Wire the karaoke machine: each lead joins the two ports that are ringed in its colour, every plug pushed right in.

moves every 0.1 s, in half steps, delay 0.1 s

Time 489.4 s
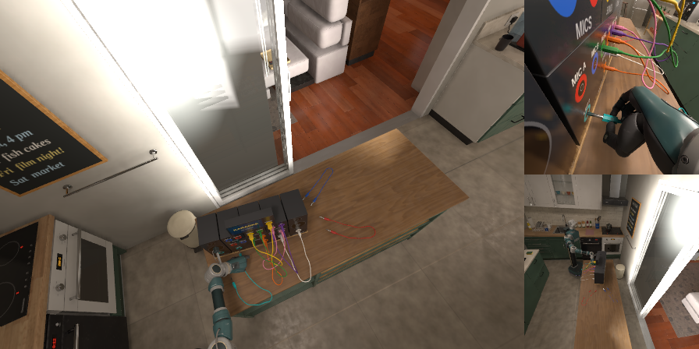C558 R426835328494590543599501512002t517534606i518557608m506545563r490543556l478542551e427772226

R497498499500500500500t502511495i502488494
R496498497500500500500t502512494i502488493
R496498497
hold
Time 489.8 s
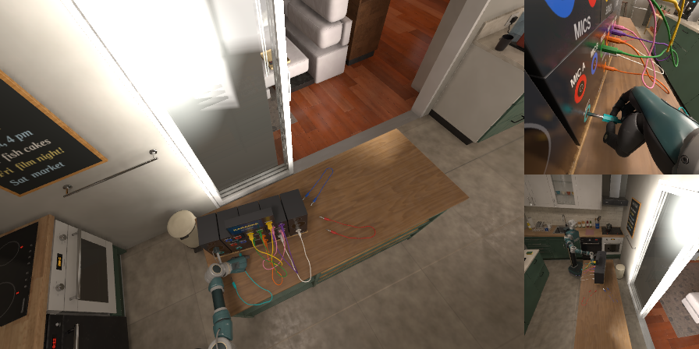C558 R426835328493590544599502511002t517534606i518557608m506545563r490543556l478542551e427772226

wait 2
R495498498502498499500t503513493i503487492
R496498496t503514492i503485491
R496498493503500501500t502515492
R497496495503502501500t502514493i503486492
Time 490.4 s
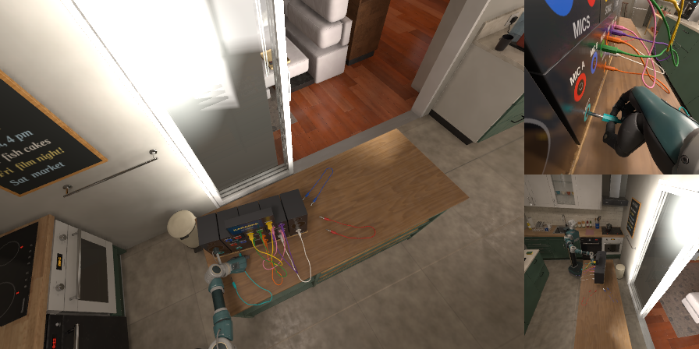C558 R426835328493589545599501512002t518534606i518557608m506545563r490543556l478542551e428772225

R496496496503504501500t501509496i502490495
R496498500t501507497i501492496
R495498503
R496498504
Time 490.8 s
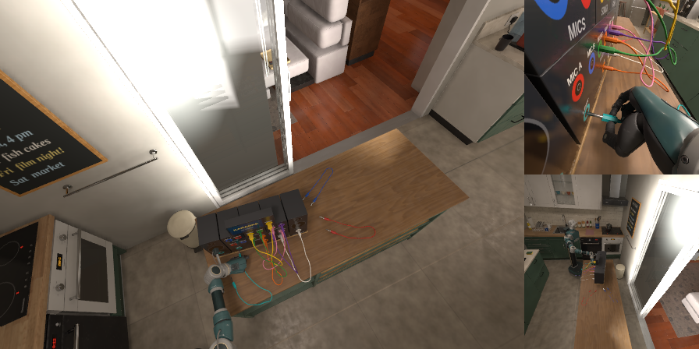C558 R425835327493588546599502510002t518534606i519557609m506545563r490543556l478542551e428772225

R496498506
R496496509502500499500t501509495i502490494
R497498499500500500500t502511495i502488493
R496498496502500499500t503512494i503487492
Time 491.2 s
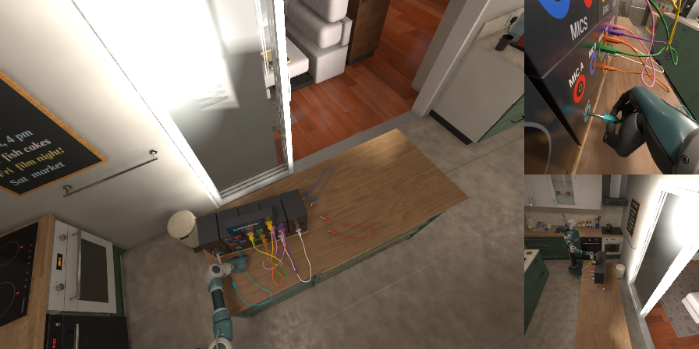C558 R426835328494588546599502510002t517534606i518557609m506545563r490543556l478542551e427773226

hold
hold
hold
hold
Rt502513494i503487492
